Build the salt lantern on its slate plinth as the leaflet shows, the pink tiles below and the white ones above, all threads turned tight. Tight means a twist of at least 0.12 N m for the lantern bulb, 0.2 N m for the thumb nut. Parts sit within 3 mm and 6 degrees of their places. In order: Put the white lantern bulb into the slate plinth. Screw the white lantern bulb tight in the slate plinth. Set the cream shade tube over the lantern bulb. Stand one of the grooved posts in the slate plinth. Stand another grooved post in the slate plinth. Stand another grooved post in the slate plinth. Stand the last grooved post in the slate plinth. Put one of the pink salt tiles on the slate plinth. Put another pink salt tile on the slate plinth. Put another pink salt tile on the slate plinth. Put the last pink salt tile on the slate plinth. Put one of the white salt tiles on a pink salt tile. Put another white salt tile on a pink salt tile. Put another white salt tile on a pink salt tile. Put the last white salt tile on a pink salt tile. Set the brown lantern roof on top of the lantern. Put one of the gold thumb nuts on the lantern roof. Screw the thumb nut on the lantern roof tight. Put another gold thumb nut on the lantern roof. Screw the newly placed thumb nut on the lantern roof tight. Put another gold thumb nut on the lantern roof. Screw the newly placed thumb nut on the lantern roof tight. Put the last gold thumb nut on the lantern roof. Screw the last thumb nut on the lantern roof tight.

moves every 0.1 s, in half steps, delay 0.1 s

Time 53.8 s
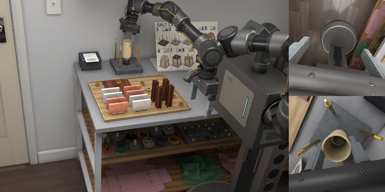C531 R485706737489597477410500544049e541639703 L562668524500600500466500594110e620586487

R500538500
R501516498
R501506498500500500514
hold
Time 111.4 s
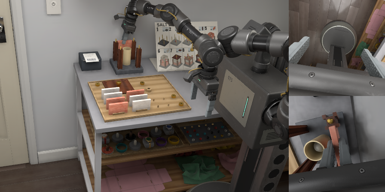C531 R478710751476597491467500594011e543643706 L563668525500600500466500594110e620586487

R501558498
R501534498
R500514500
R500506500500500500510
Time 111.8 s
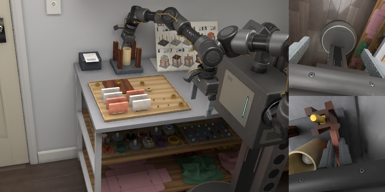C531 R478723751476597491467500594011e544649710 L563668525500600500466500594110e620586487

R500502500500500500509
hold
hold
hold
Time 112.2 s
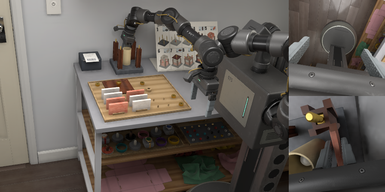C531 R478725751476597491467500594020e544650710 L563668524500600500466500594110e620586487

R501498498
hold
hold
hold
R500476500
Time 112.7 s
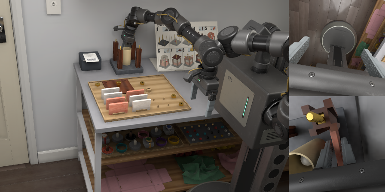C531 R478724751476597491467500594020e544649710 L563668524500600500466500594110e620586487

R500448500
R500416497
R503394492
R507392475501500498500
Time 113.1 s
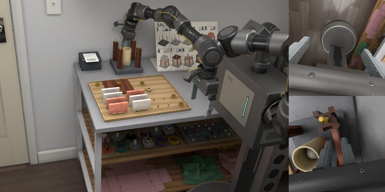C531 R478714751476597491467500594020e544645708 L563668525500600500466500594110e620586487

R511406453501500496500
R519442423501500493500
R526474398502500491500
R529498384503498492500
